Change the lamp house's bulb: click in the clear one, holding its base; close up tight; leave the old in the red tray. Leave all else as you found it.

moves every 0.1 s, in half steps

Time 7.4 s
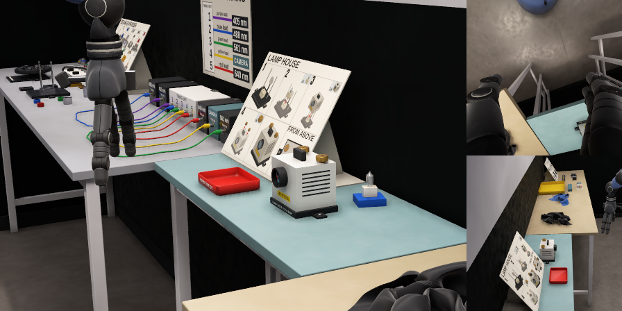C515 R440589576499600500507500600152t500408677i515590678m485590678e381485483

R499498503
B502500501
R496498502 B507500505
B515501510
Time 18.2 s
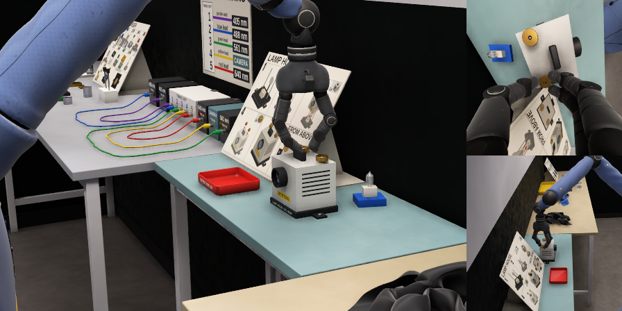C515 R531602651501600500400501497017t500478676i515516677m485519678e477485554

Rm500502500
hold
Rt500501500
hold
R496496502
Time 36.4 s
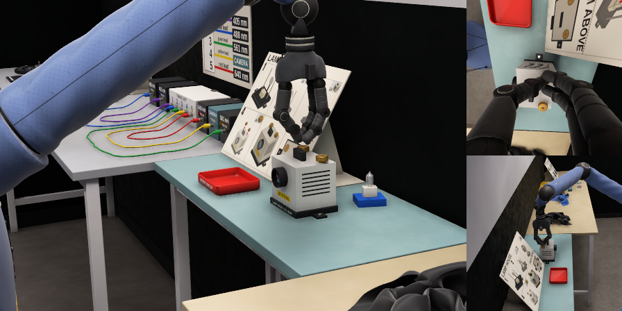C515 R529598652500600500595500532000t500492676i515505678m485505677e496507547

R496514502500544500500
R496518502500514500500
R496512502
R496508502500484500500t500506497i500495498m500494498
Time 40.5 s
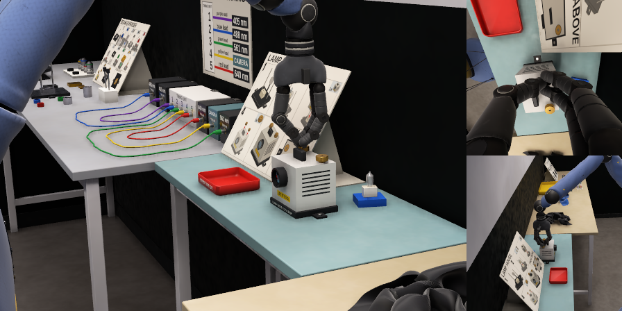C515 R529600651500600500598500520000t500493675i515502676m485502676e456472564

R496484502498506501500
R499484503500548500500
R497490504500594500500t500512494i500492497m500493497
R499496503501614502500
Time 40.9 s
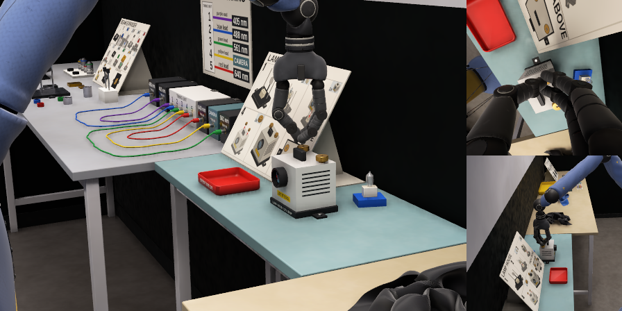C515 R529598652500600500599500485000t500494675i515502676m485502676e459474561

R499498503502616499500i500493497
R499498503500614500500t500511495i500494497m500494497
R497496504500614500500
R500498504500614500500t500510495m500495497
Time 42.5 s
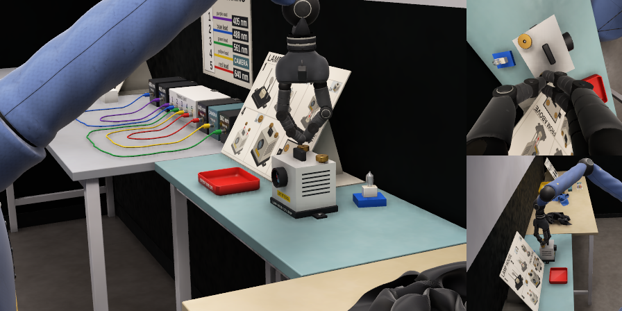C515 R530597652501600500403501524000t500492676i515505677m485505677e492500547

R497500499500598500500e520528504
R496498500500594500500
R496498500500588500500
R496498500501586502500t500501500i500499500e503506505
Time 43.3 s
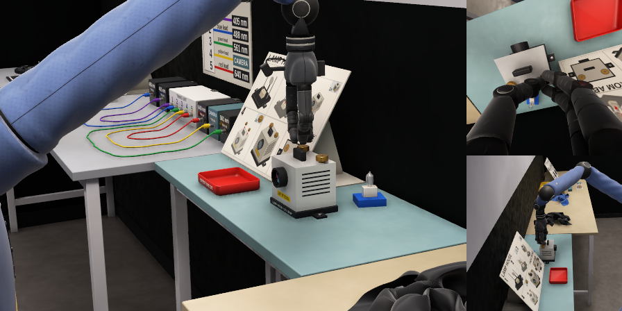C515 R530598651500600500502500600000t500492676i515505678m485505677e495505547

R496498502500584500500i500500499
R495496503502586499500i500500499e506510504
R496498502502586499500i500499500m500499500e497498504
R495498503500586500500
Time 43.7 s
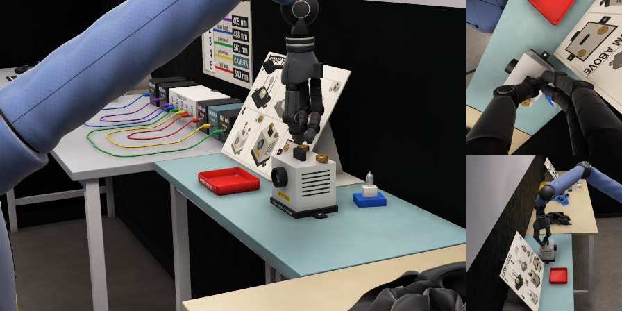C515 R530598651500600500561500579000t500492676i515505677m485505677e495505547

R495496503500590500500e511518504
R497498504500594500500e510516502
R497504504502582499500e508512503
R496514502500544500500
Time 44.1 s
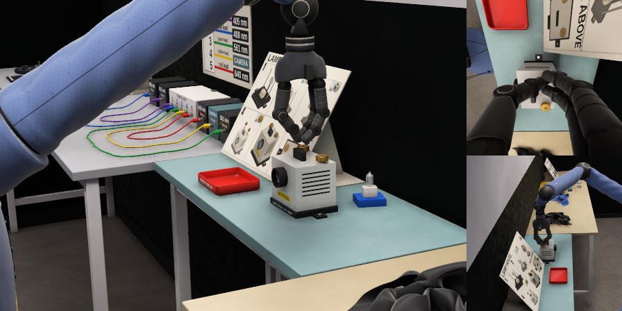C515 R529598652500600500597500526000t500492676i515505677m485505677e497507547

R496518502500512500500
R498512501
R496508502500484500500
R498508501498446501500
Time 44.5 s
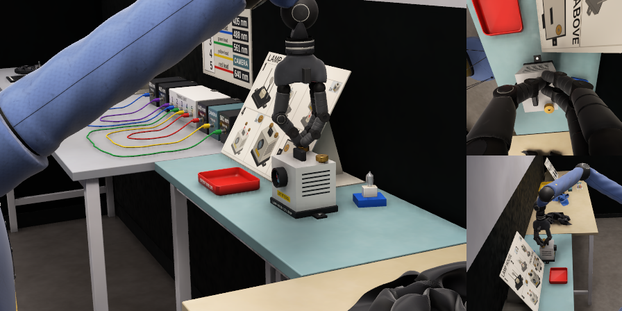C515 R529599652500600500598500521000t500492676i515504677m485504677e497508547

R497508499498412501500e488484504
R497508499500400500500m500501501e486478503
R497508499500398500500e484478503
R498508501498398501500i500499501m500500501
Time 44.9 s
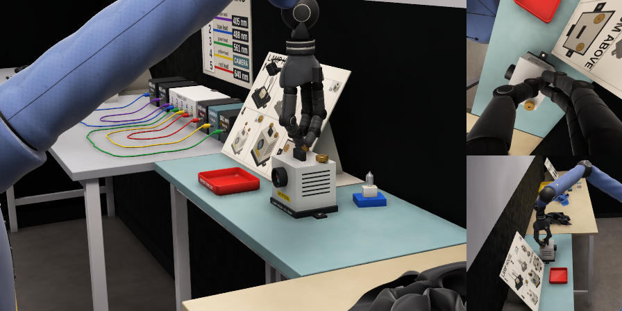C515 R530599651500600500560500580000t500492676i515504676m485503676e493502547

R498508501497396499500m500501501
R498508501499396498500t500504498i500498500m500499500e481478507
R498508501500394500500t500506498i500498500m500499500e478474506
R498508501498394501500m500498500e478476511
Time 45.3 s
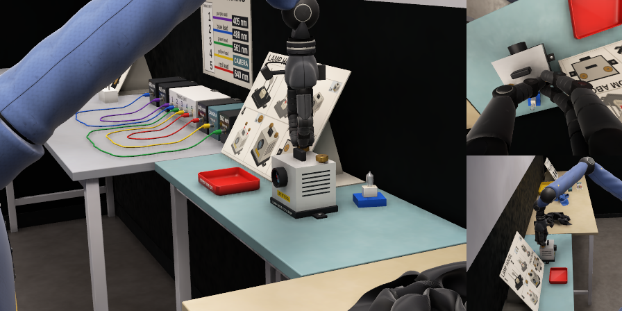C515 R530599651500600500489500599000t500491676i515503676m485502676e488496549

R499508503499392498500t500507497i500497499e477476511
R499508503499392498500t500508496m500497499e474474511
R499508503500392500500t500509496i500496499m500497499e473474513
R500508504500390500500t500510496m500496499
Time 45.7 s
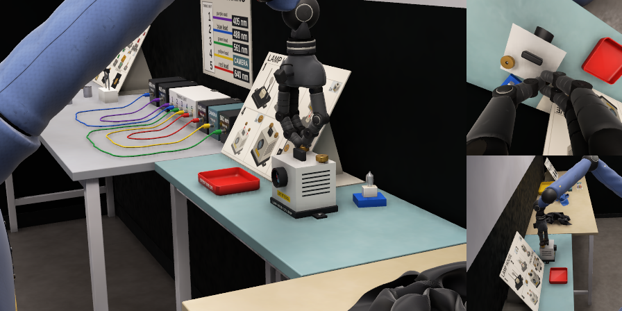C515 R530599651500600500423500563000t500491676i515502676m485502676e482489551

R500506504500388500500i500495498m500496498
R498506505499390498500t500511495m500495498
R498508505499386498500t500512495i500495498e464472522
R496506506500384500500t500512494i500494497m500494497e460472524
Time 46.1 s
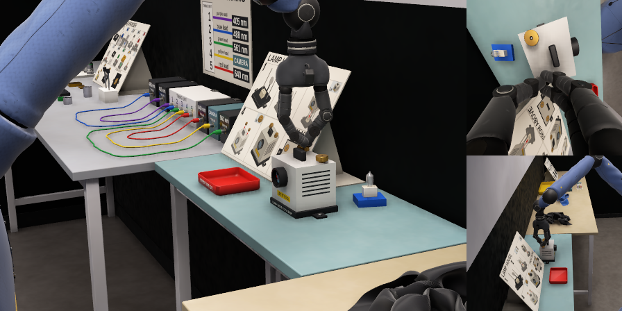C515 R531599651500600500401500487000t500491676i515502676m485502676e474483555

R496506506500384500500t500513494i500493497m500493497
R494506505500382500500t500514494m500492497
R494506505499382498500t500514493i500492497
R493506504499382498500t500515493m500491497e460480531
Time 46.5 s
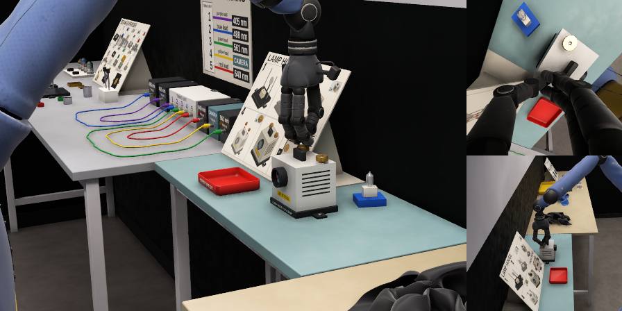C515 R531599652500600500445500417000t500492676i515502676m485502676e465477560

R493506504500384500500i500491496m500491496e460482531
R493506504500388500500t500515492i500490496m500490496e469488527
R492508502500396500500t500516492i500490495m500490495e487496515
R494506501500400500500t500516491i500489495m500489495e501502506
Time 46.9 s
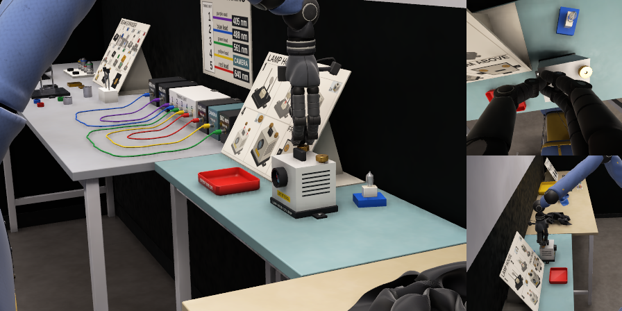C515 R530599652500600500522500402000t500493676i515502676m485502676e457473565

R494506501500402500500t500517491e507506501
R493506499500400500500e507506501
R495506498498400501500e508506503
R496506500498400501500e509506505
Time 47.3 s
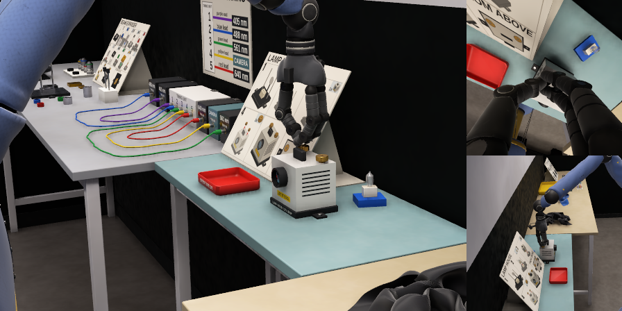C515 R529599652500600500581501441000t500493676i515502676m485502676e456473564

R496506500500402500500e508506503
R496506500500402500500e507506501
R497506499499404498500e506506504
R498506501497432499500
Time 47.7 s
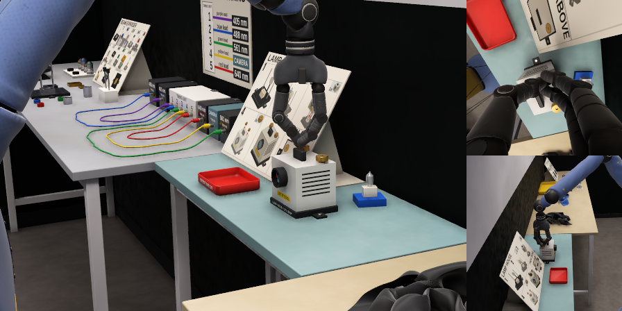C515 R529599652500600500600500507000t500493676i515502676m485501676e456472564

R496506502e509508505
R496506502500492500500e513508498
hold
hold
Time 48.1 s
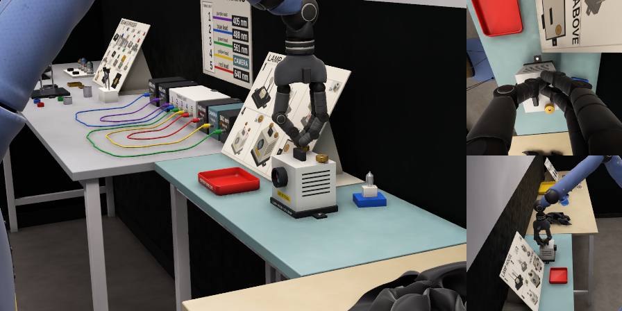C515 R529599651500600500598500520000t500493676i515502676m485501676e456472564

R496494502
R496484502500504500500t500511494i500495497m500495497
R498484501500522500500t500497498i500508500m500508500
R498490501500544500500t500485501i500518502m500518502
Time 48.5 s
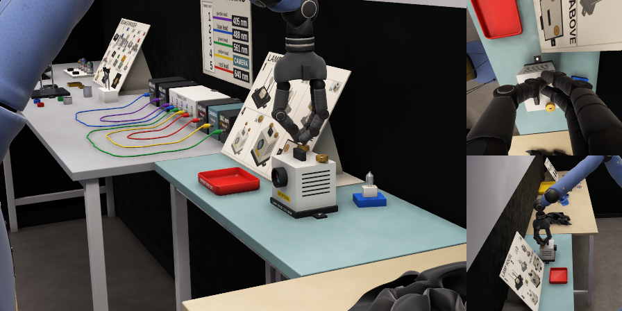C515 R529597652500600500599500514000t500493675i515504676m485503676e456472563

R498496501500568500500t500483502i500519502m500519502
R497498504500586500500t500486502m500515502
R499498503500594500500
R498498505500592500500
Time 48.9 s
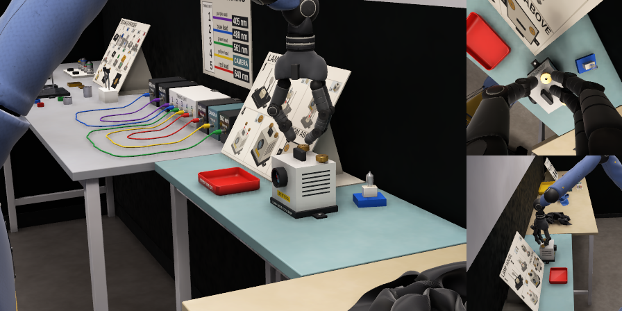C515 R529597652499600500590501457023t500476677i515522678m485522678e463475559

R498500505500592500500i500501500e568546475
R497502504500584500500e580558472
R500512500500552500500
R496518502498520501500
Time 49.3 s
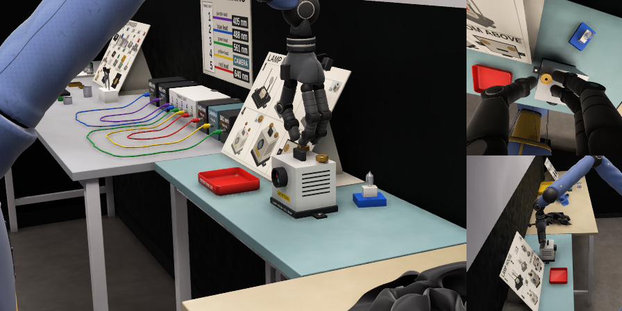C515 R530599652499600501552501415025t500475676i515523678m485523678e476484553

R495518503497504499500
R495516503
R498510501500500500500
hold
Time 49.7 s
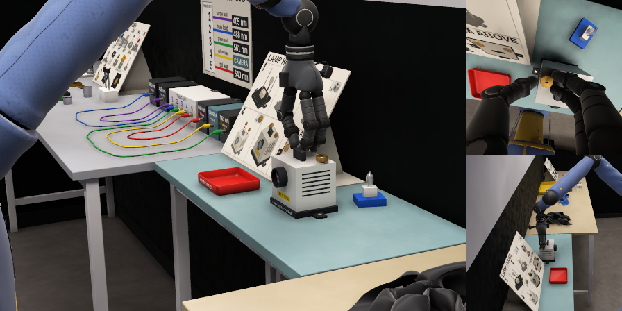C515 R529602652499600500550500414025t500475676i515523678m485523678e477485554

hold
hold
Rt500504500i500496500m500495500
Rt500510500i500495500m500494500
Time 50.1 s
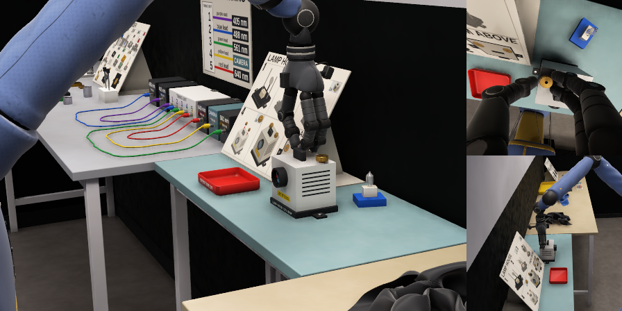C515 R530602652499600500550501414023t500476676i515522678m485522678e477486553

Rt500505500i500495500
Rt500505500i500501500m500498500
Rt500502499i500498499m500497499
Rt500505498i500495498m500495498
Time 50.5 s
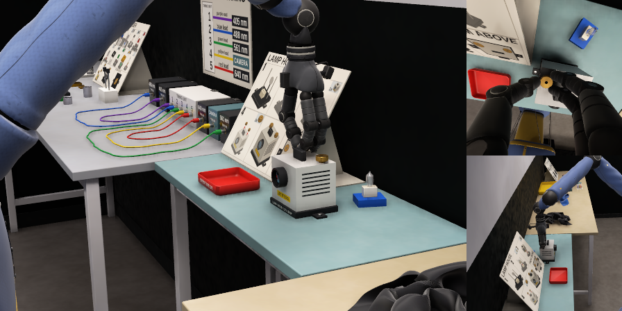C515 R530602652499600500550501414016t500481677i515520678m485519679e477485553

Rt500507497i500492498m500493497
Ri500493498
R496498500500496500500t500507497m500493498
R496498500500482500500
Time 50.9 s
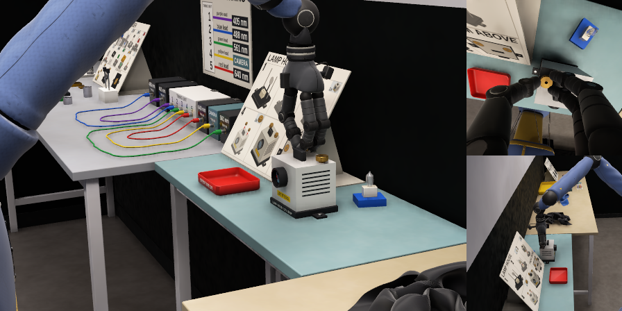C515 R530602652499600500552501415014t500482676i515519678m485518678e477485553

R496496502500462500500
R496496502499438498500
R496498500499422498500
R497496499500414500500
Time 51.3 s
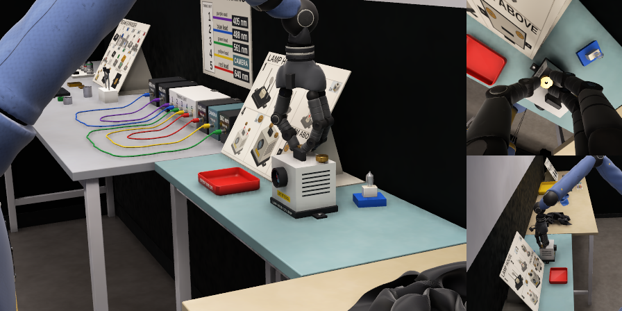C515 R529602652500600500586500449013t500482676i515519678m485518678e472482556

R497498499500414500500
R497498499500416500500
R496496500500418500500
R496496502500436500500
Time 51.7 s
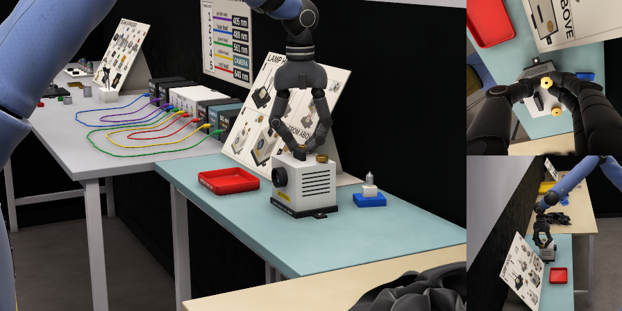C515 R529602652499600500600501508013t500482676i515519678m485518678e465477559

R498496501500460500500
R498498501500482500500
hold
hold
hold
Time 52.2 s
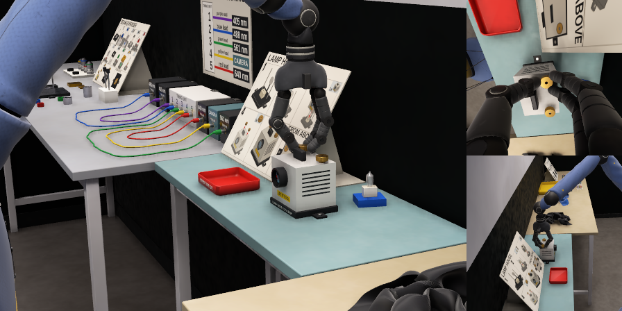C515 R529602651499600500598501520013t500482676i515518678m485518678e463476561

R496488502
R496478502
R495464503
R491458500500506500500
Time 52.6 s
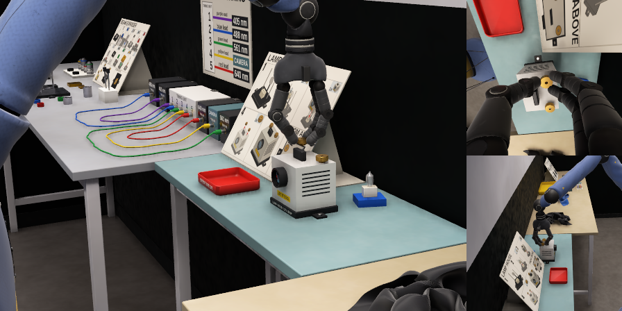C515 R529597652499600500598501520013t500482676i515518678m485518678e461474560

R471464490500534500500
R447474479500566500500
R433484473500584500500
R426494472500592500500e534510434
